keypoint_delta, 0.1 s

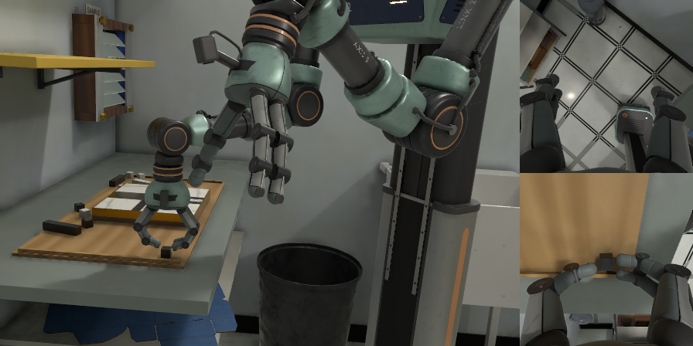R -170 382 927, 0 100 0, 100 0 1, 24, tips 0 -21 130, 12 20 131, -12 20 131. L -26 121 490, -22 92 -32, -55 16 82, 126, tips 0 75 145, 12 -74 147, -12 -74 147. Base. Camera 410, 1 22 97, 100 -6 0

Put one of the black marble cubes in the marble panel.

R500505500496500499505500499t500499500i500500500m500500500 L500500500500500500500500500 B500500500
